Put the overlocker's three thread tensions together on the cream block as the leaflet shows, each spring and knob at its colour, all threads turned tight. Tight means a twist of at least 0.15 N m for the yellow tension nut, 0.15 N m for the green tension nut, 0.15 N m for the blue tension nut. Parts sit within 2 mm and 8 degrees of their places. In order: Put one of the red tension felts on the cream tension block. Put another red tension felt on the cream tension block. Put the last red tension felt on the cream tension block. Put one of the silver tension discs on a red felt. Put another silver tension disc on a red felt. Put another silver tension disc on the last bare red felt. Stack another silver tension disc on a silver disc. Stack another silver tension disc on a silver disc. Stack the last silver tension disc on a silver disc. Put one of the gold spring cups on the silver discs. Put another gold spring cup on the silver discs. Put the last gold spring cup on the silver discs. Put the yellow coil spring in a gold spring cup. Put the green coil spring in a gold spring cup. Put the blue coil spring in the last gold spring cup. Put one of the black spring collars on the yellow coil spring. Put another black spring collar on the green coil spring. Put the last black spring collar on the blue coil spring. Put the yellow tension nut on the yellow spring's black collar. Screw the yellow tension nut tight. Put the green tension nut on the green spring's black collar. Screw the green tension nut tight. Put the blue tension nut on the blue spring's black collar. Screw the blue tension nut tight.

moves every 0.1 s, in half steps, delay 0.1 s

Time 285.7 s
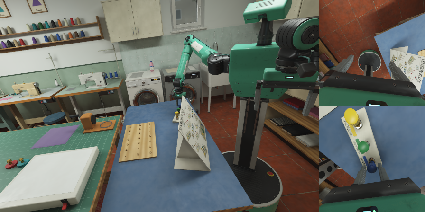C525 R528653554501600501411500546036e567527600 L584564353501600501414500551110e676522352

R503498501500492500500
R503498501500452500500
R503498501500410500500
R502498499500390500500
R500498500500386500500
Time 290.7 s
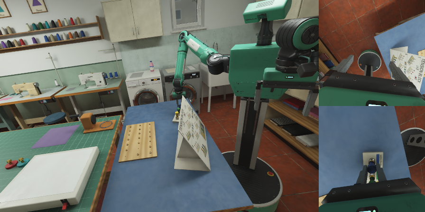C525 R528653555501600501593499462026e556518594 L584564353501600501414500551110e676522352

R501498497499614503500e501502502
R501498497499614503500e500502500
R499498498499614503500e500502500
R500498500501616502500e497502499
R500498500501614502500e502504504
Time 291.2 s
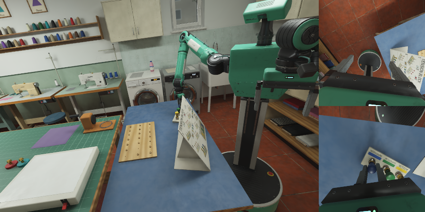C525 R528653554501600500514500401026e556518594 L584564353501600501414500551110e676522352

R500498500501614502500e501502502
R498498501501614502500e501504502
R498498501501614502500e497502499
R499498503501616502500e494500496
R499498503501614502500e497500499
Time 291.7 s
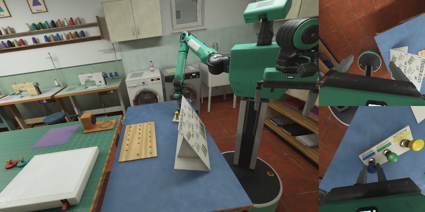C525 R528653554501600500421501438026e556519594 L584564353501600501414500551110e676522352

R499498503501614502500e514512509
R502498504500616500500
R502498504500616500500
R502498504500608500500
R504498503500568500500
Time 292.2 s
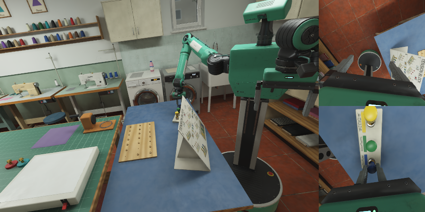C525 R528653554500600500406500535026e565526600 L584564353501600501414500551110e676522352

hold
R504498503502504499500
hold
hold
R505498504500498500510
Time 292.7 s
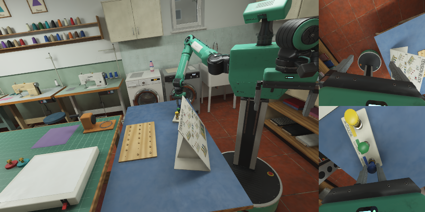C525 R528653554501600500411500546026e567527601 L584565353501600501414500551110e676523352

hold
hold
hold
R502498499500492500500
R502498499500454500500
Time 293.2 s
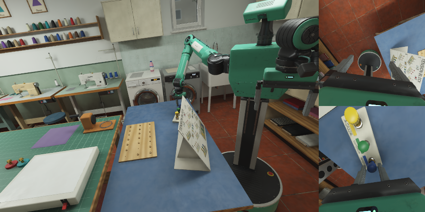C525 R528653554501600500410500544036e567527600 L584564353501600501414500551110e676522352

R502498499500412500500
R502498499501390502500
R501498502501384502500
R503498501500384500500
R503498501500384500500e431458450
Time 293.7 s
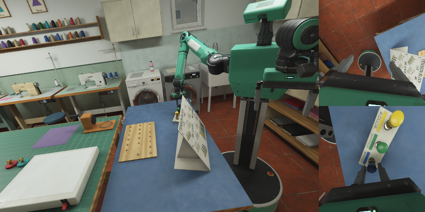C525 R528653554501600501411501454036e554517592 L584565353501600501414500551110e676523352

R500498500500384500500
R500498500500386500500
R503498501500386500500e439474446
R503498501500386500500
R503498501500386500500e446482447
